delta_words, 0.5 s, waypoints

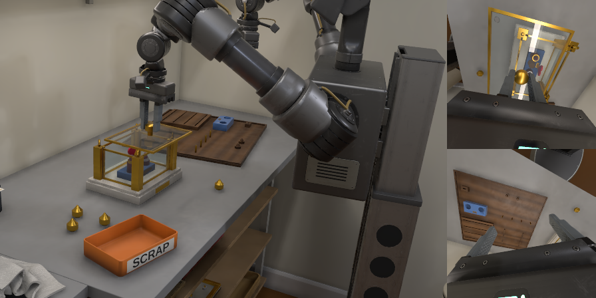R 92 340 1652, 0 100 0, 23 0 -97, 110. L -155 440 1313, -1 100 0, -90 -1 44, 27. Base. Camera 1423, 3 35 94, 100 -8 0

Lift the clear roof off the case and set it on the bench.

R right 0 L right 114 down 16 near 92 tipaway 0 close 10 B500500500
